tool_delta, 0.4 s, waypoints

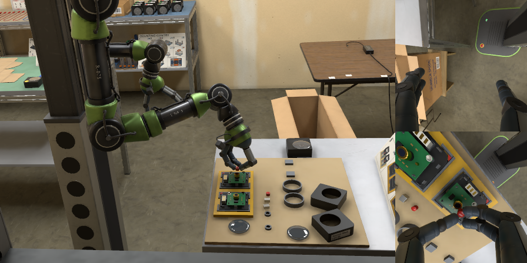R 78 773 1260, 0 100 0, -72 0 69, 5, tips 0 -12 129, 12 11 131, -12 8 131. L -171 732 1646, 33 94 -4, -94 34 11, 126, tips 0 75 145, 12 -74 147, -12 -74 147. Base. Camera 1762, -3 45 89, 100 6 0

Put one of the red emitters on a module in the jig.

R496507510499499495499t500501500i500498499m500500500 L500499500 B500500500
